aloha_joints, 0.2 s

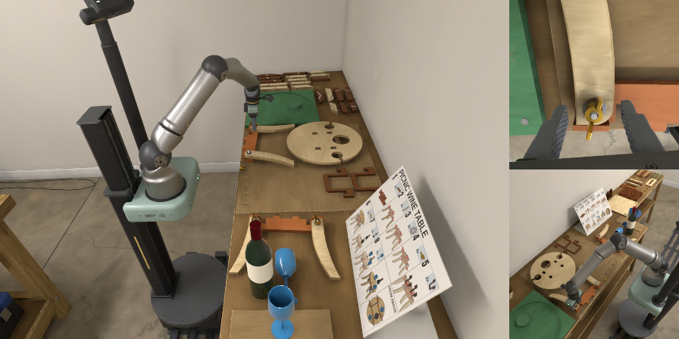R joints -36 47 29 87 -23 54 -111, 369 483 64, -4 1 -100, 4 -100 -1, 53. Torso joints 539. Base. Camera 501 -976 929, -8 78 -62, 100 4 -8
[-0.632, 0.818, 0.502, 1.510, -0.406, 0.938, -1.934, 0.48, 0.539, 0.000, 0.000, 0.000]

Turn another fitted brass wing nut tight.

[-0.632, 0.819, 0.502, 1.506, -0.404, 0.943, -1.934, 0.48, 0.539, 0.000, 0.000, 0.000]
